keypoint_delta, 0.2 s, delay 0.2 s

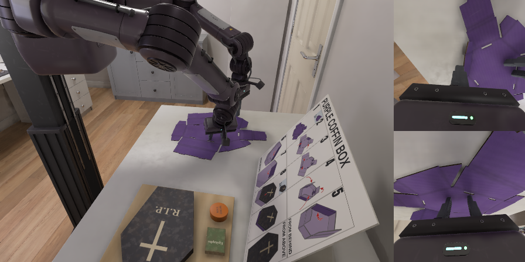R 67 502 752, -9 84 53, -99 0 -16, 38. L 163 467 875, 1 100 1, -63 1 -77, 0. Base. Camera 1320, -1 54 84, 100 2 0

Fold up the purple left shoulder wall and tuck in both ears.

R499507500501501498501501498 L475504468494499494500500501 B500500500
